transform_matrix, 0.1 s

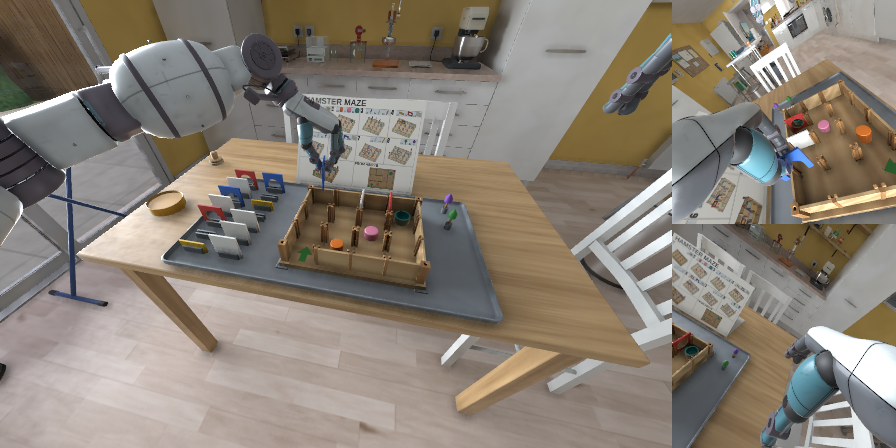R 693 -350 367, 0 0 -100, 100 0 0, 119, tips 21 -14 152, 30 130 154, 6 130 155. L 807 167 181, 1 -6 -100, -19 98 -6, 0, tips 22 -48 152, 30 -68 154, 6 -69 154. Base. Head 12 42. Camera 263 17 475, 73 15 -67, 21 -98 0
right matrix: 0.000 1.000 0.001 0.693 1.000 0.000 -0.001 -0.350 -0.001 0.001 -1.000 0.367; gripper: 0.119; thumb: 0.021 -0.014 0.152; index: 0.030 0.130 0.154; middle: 0.006 0.130 0.155
left matrix: -0.981 -0.192 0.010 0.807 -0.192 0.980 -0.057 0.167 0.001 -0.058 -0.998 0.181; gripper: 0.000; thumb: 0.022 -0.048 0.152; index: 0.030 -0.068 0.154; middle: 0.006 -0.069 0.154
base: 0.000 0.000 0.000
head: 0.209 0.734

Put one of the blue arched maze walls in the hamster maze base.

right matrix: 0.000 1.000 0.001 0.693 1.000 0.000 0.000 -0.350 0.000 0.001 -1.000 0.367
left matrix: -0.998 -0.063 -0.006 0.803 -0.062 0.996 -0.059 0.145 0.009 -0.059 -0.998 0.177; thumb: 0.024 -0.062 0.147; index: 0.030 -0.059 0.151; middle: 0.007 -0.064 0.152
